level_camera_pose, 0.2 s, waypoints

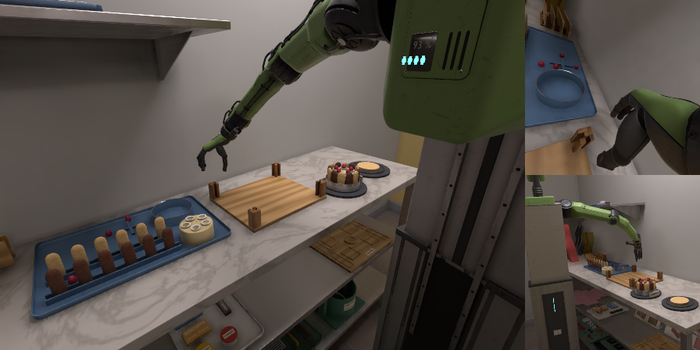R -199 378 970, -3 100 -1, -99 -3 13, 71, tips 15 6 124, 21 89 125, 4 95 125, -13 95 122. Base. Camera 1323, -1 39 92, 100 3 0
R450594492497600499401497513071t500500500i500500500m500500500r500500500 B500500500

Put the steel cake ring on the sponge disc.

R443594481492600496400492495050t500514500i500488500m500488500r500489500
